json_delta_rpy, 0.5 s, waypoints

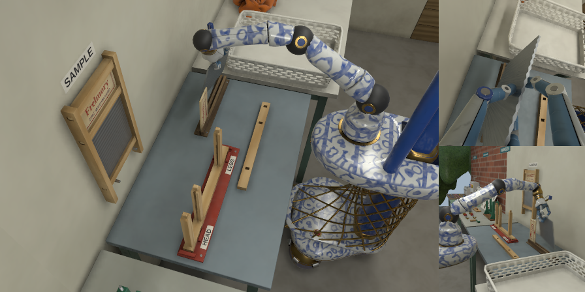R 667 -116 258, 0 -63 -78, -97 20 -15, 20, tips 0 0 143, 21 17 147, -22 16 147. Base. Camera 302 1061 1291, 18 -57 -80, -96 -28 -1

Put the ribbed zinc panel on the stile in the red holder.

{"arm": {"position": {"x": -28.9, "y": 18.7, "z": 47.9}, "rotation": {"roll": 8.0, "pitch": -10.7, "yaw": -19.6}, "grip": 0.20, "thumb": {"thumb_x": 0.0, "thumb_y": 19.5, "thumb_z": -15.8}, "index": {"index_x": 1.0, "index_y": -9.1, "index_z": 0.0}, "middle": {"middle_x": 1.0, "middle_y": -7.9, "middle_z": -1.0}}}
